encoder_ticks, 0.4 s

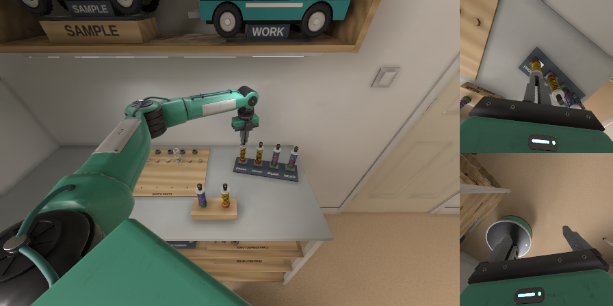R joints 12 78 -16 126 -102 94 -142, 413 -429 145, 0 0 -100, 0 -100 0, 110. L joints 85 40 -87 71 86 -88 -98, 719 316 165, 0 0 -100, 78 -62 0, 7. Torso joints 659. Base. Head 31 41. Camera 127 42 657, 64 38 -66, 51 -86 0
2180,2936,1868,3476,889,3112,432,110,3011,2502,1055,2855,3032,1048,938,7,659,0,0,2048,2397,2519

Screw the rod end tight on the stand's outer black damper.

2179,2935,1867,3476,887,3112,431,110,3012,2500,1051,2851,3034,1049,512,25,659,0,0,2048,2395,2519
